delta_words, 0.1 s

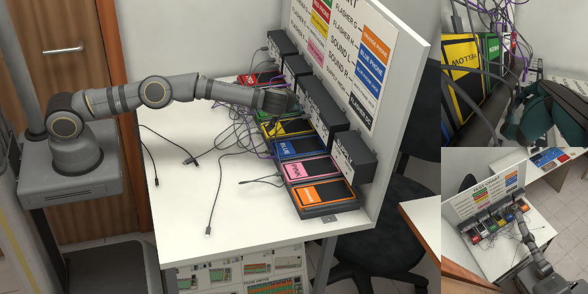R 235 833 1163, 73 64 25, -25 -9 96, 5, tips 16 26 90, 16 50 91, 5 38 53. Base. Camera 1760, -1 65 76, 100 1 0

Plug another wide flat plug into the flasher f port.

R right 2 away 1 tipnear 2 tipright 1 close 5t501515493i502485490m500500500 B500500500
